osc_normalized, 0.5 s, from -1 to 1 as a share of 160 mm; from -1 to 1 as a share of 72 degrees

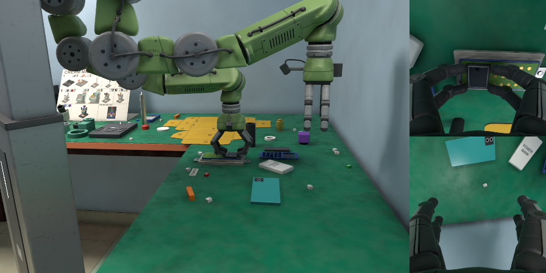R 450 -430 202, 0 0 -100, 84 54 0, 126, tips 18 -74 147, 18 74 147, -18 74 147, -18 -74 147. L 472 -108 24, 1 1 -100, -64 76 0, 34, tips 18 26 130, 18 -24 130, -18 -24 130, -18 25 131. Base. Camera -290 -892 398, 61 74 -27, 77 -64 -3

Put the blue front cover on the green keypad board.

[0.000, 0.000, 0.000, 0.000, 0.000, 0.000, -1.00, 0.000, 0.000, 0.000, 0.000, 0.000, 0.000, 0.000, 0.000, 0.000, 0.000, 0.000, 0.000, -0.001, 0.001, 0.185, 0.000, 0.000, 0.000, 0.46, 0.000, 0.000, 0.000, 0.000, -0.007, 0.007, 0.000, -0.007, 0.000, 0.000, 0.000, 0.000, 0.000, 0.000, 0.000]
